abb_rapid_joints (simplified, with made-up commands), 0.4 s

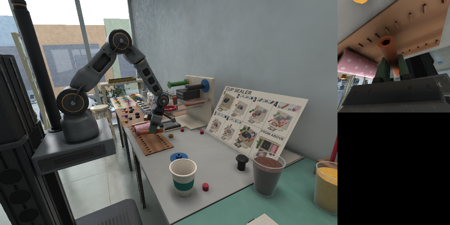R joints -2 39 115 9 47 14, 399 36 73, -35 10 -93, -31 -95 2, 23. Torso joints 510. Base. Camera 151 -766 452, 39 87 -32, 90 -43 -7
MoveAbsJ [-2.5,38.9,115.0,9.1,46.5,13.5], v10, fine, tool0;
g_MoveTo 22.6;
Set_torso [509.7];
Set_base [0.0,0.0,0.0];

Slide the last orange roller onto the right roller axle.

MoveAbsJ [0.0,38.6,114.3,15.1,48.7,24.2], v60, fine, tool0;
g_MoveTo 13.1;
